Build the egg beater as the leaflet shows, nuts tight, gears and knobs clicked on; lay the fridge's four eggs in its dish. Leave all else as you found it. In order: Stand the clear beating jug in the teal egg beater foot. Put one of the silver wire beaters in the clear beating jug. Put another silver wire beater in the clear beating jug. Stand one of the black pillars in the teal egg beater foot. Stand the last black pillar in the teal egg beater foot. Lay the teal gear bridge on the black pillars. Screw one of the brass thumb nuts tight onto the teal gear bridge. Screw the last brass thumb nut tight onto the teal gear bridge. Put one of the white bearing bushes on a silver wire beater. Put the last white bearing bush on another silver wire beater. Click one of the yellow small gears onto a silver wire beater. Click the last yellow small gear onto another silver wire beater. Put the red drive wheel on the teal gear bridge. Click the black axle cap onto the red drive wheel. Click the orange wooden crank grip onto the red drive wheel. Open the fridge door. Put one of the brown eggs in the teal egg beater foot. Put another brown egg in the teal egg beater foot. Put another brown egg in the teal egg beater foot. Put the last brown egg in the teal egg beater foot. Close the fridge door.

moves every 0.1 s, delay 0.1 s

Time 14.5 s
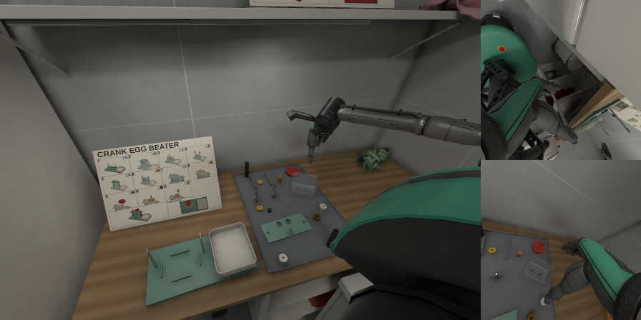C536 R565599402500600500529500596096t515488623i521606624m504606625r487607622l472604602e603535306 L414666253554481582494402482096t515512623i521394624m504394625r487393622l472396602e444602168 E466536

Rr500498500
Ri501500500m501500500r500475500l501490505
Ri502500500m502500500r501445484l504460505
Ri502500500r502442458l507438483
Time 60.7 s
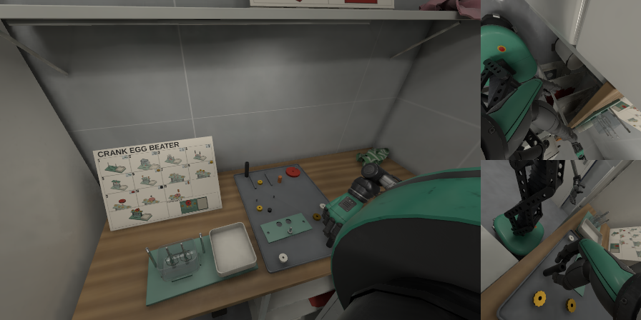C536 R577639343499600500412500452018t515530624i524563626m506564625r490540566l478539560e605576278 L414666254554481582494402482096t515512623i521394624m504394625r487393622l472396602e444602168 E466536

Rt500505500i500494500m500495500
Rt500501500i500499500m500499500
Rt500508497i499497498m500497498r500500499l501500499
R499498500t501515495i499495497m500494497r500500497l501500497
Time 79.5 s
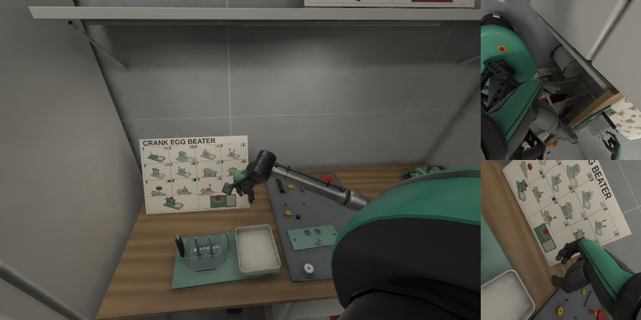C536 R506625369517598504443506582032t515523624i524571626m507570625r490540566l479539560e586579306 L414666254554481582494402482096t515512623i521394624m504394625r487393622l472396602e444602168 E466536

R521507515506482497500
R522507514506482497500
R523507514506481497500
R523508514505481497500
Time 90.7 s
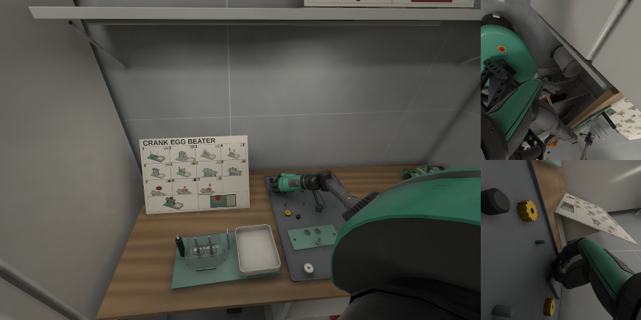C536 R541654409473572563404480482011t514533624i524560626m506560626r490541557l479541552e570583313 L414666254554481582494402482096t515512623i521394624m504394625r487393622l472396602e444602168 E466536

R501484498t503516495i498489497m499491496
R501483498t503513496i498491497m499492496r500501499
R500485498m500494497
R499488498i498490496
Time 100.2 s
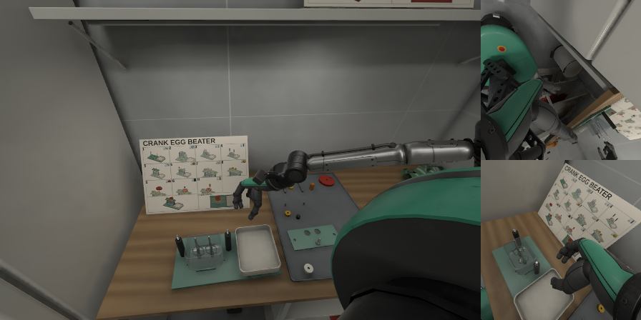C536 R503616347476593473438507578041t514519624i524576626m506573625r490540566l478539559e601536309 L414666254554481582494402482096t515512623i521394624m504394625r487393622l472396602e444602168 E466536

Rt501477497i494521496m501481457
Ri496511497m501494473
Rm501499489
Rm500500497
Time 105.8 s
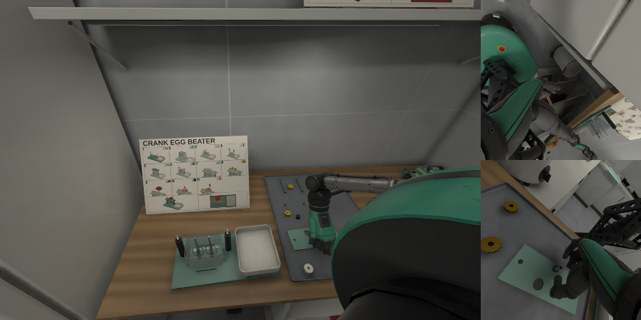C536 R567654344498599513514513402025t516519607i516575607m506544575r490540566l478539559e601558304 L414666254554481582494402482096t515512623i521394624m504394625r487393622l472396602e444602168 E466536

R500504500
hold
Rt500502500i500497500
Rt500504500i500495500
hold
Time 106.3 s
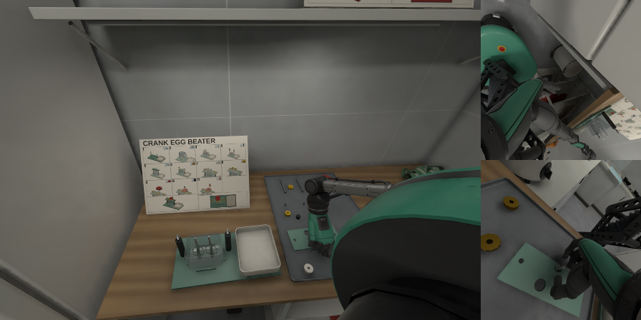C536 R567656343498599514514514402024t516520607i516574607m506544575r490540566l478539559e600561304 L414666254554481582494402482096t515512623i521394624m504394625r487393622l472396602e444602168 E466536

Ri500495500
Ri500495500
Rt501503500i501495500
Rt501503500i501495500
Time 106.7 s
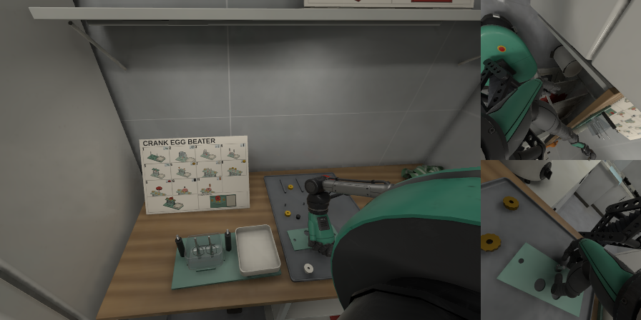C536 R567656343498599514514514402017t516523607i517568608m506544575r490540566l478539559e600561304 L414666254554481582494402482096t515512623i521394624m504394625r487393622l472396602e444602168 E466536

Rt501504500i501495500
Rt500504500i500495500
Rt500504500i500495500
Rt500503500i500495500
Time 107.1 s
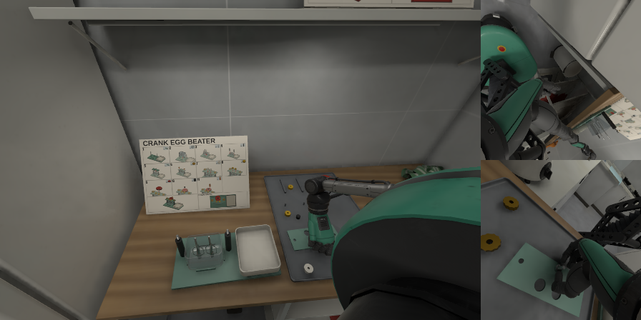C536 R567656343498599514514514402010t517528607i518562608m506544575r490540566l478539559e600561304 L414666254554481582494402482096t515512623i521394624m504394625r487393622l472396602e444602168 E466536

Rt500503500i500495500
Rt500504500i500495500
Rt500504500i500495500
Rt500500499
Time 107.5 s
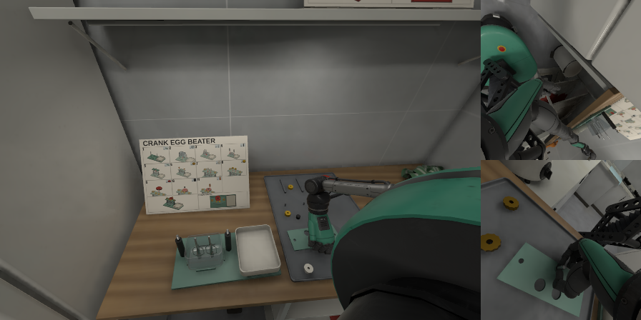C536 R567656343498599514514514402003t517532607i519556608m506544575r490540566l478539559e600561304 L414666254554481582494402482096t515512623i521394624m504394625r487393622l472396602e444602168 E466536

Rt501502498i501498498m500500499r500500499
Rt501506496i501495496m500500497r500500497l501501498
Rt501509496i501493495
Rm500500497r500500497l501501497
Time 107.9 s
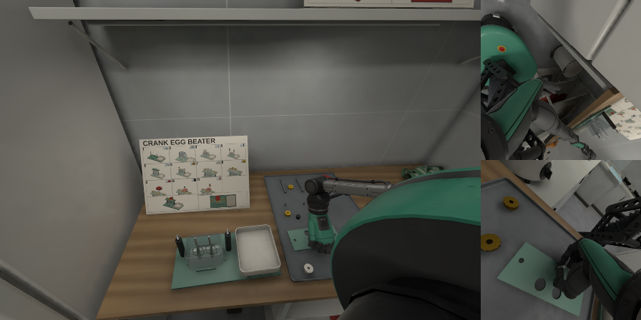C536 R567656343498599514514514402000t518534606i519554607m506544573r490540565l479539559e600561304 L414666254554481582494402482096t515512623i521394624m504394625r487393622l472396602e444602168 E466536

Rt501509496i502491495m500500497r500500497
Rm500500497l500500498
Rt501507497i502492496m500500497r500500497l500500498
Ri500492496m500500497l500500498
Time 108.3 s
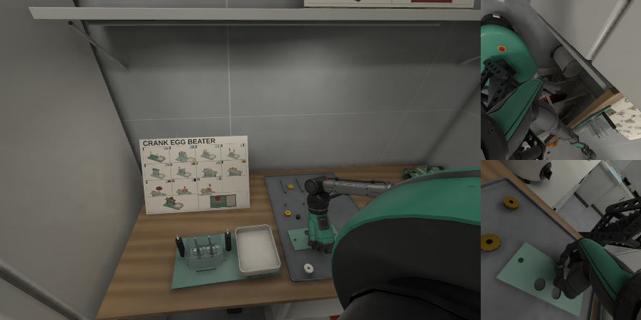C536 R567656343498599513514514402000t518534606i521554608m506544569r490540561l479540555e600561304 L414666254554481582494402482096t515512623i521394624m504394625r487393622l472396602e444602168 E466536

R500499500m500500497r500501497l500501498
R500492500t500508496m500500497l500501498
R500485500500501500500
R500481501501504500500i502491495m500501498r499501498l500501498
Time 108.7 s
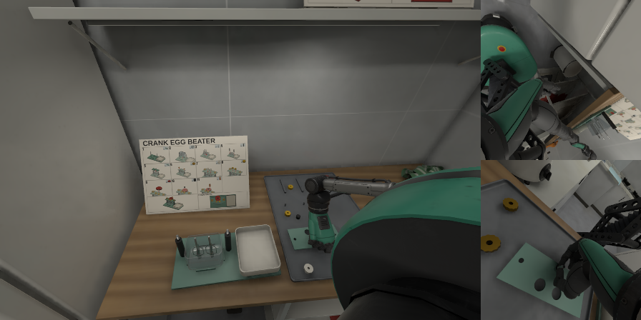C536 R567654343498599513514514402000t518534606i519553608m506544565r490541558l479541552e600560304 L414666254554481582494402482096t515512623i521394624m504394625r487393622l472396602e444602168 E466536

R500480500500508500500
R500483500500510500500t501509496i502491494m500501498
R500487500500509500500r500501499
R499493500t502510495i501490493
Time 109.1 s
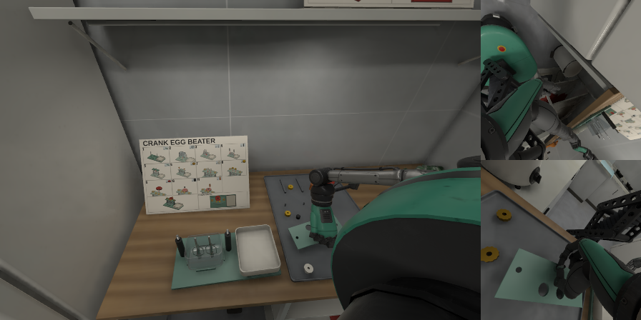C536 R567647343500599514503514401000t517535606i520553608m506545563r490542556l478542551e602551306 L414666254554481582494402482096t515512623i521394624m504394625r487393622l472396602e444602168 E466536

hold
hold
hold
R492494500500504500500
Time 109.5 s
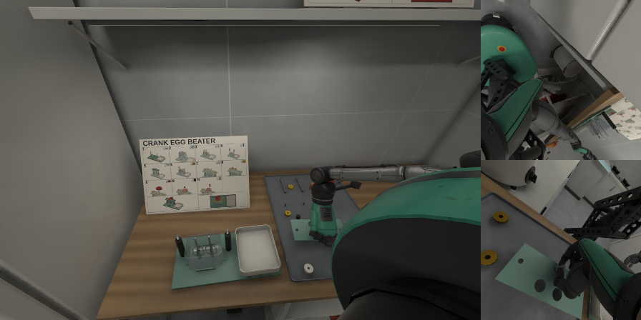C536 R567646343500599514500514401000t518535606i519553608m506545562r490543556l478542551e602549306 L414666254554481582494402482096t515512623i521394624m504394625r487393622l472396602e444602168 E466536

R483487500500509500500
R472479500500514500500
R466475500499518499500
R462473500499520500500
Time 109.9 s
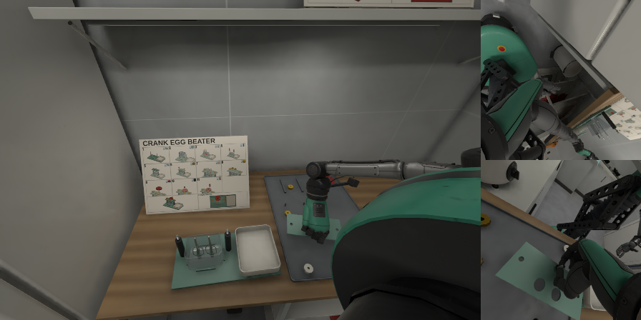C536 R560641343502599513489513402000t518535606i519553608m506545562r490543556l478542551e602548306 L414666254554481582494402482096t515512623i521394624m504394625r487393622l472396602e444602168 E466536

R462475500498520500500
R463476501499520500500
R463478500499520500500
R464480500499520500500
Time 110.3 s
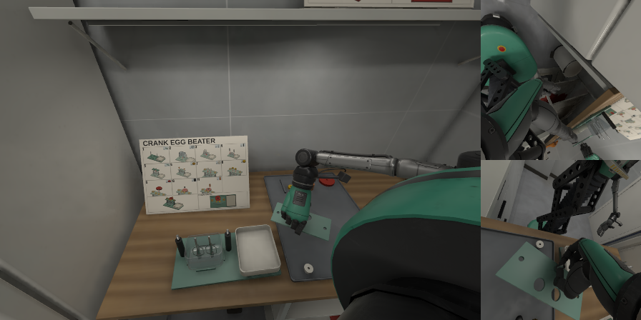C536 R543629343506599510458511410000t518535606i519553608m506545562r490543556l478542551e601551307 L414666254554481582494402482096t515512623i521394624m504394625r487393622l472396602e444602168 E466536

R465482501499520501500
R466484501499520501500
R468486500498521501500
R469489500498521501500
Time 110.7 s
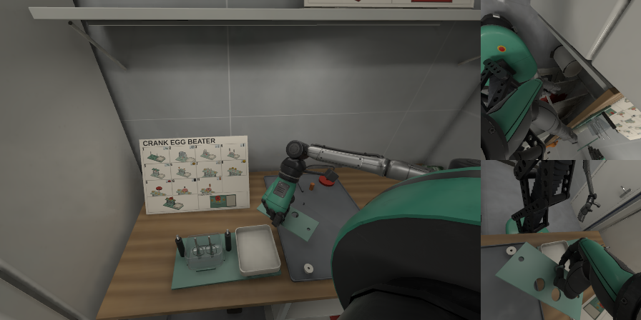C536 R529622343508600505434509425000t518535606i519553608m506545562r490543556l478542551e599556307 L414666254554481582494402482096t515512623i521394624m504394625r487393622l472396602e444602168 E466536

R470491500499520501500
R472492500499520500500
R473493500499520501500
R474496501499520501500t501510496
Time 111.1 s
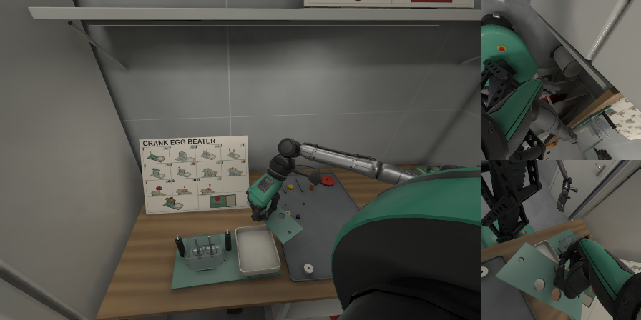C536 R517619343508600500415507447000t518535606i519553608m506545562r490543556l478542551e597560308 L414666254554481582494402482096t515512623i521394624m504394625r487393622l472396602e444602168 E466536

R475497500500520501500
R477498500500520501500
R479498500499520501500
R480499500499520502500
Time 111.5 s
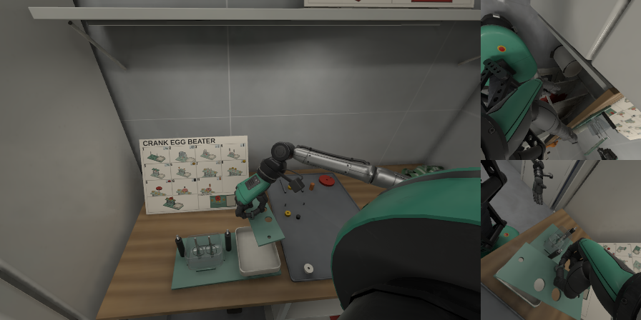C536 R508618343507600498405506470000t518535607i519553608m506545562r490543556l478542551e596563308 L414666254554481582494402482096t515512623i521394624m504394625r487393622l472396602e444602168 E466536

R481499500500520502500
R482499499500520501500
R483499499500520501500
R484499500500520502500
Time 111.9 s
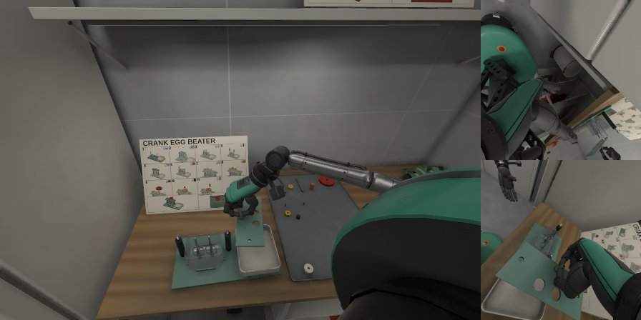C536 R499618343503600495400503502000t518535607i519553608m506545562r490543556l478542551e595565308 L414666254554481582494402482096t515512623i521394624m504394625r487393622l472396602e444602168 E466536

R485499500499520502500
R486499500499520501500i503489492
R486499500500520501500
R487500500501520501500
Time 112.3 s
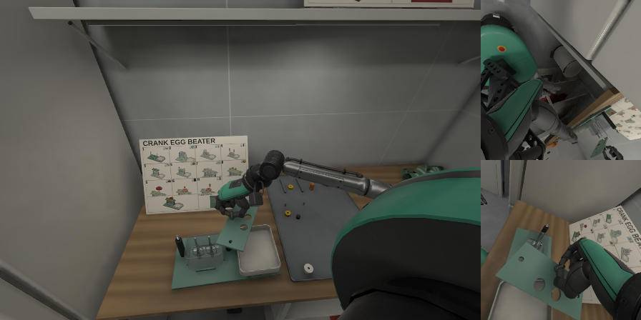C536 R492618343499600493405501531000t518535607i519553608m506545562r490543556l478542551e594568307 L414666254554481582494402482096t515512623i521394624m504394625r487393622l472396602e444602168 E466536

R488500499500520501500
R489500499500521500500
R489500499500521500500
R489500500500520500500
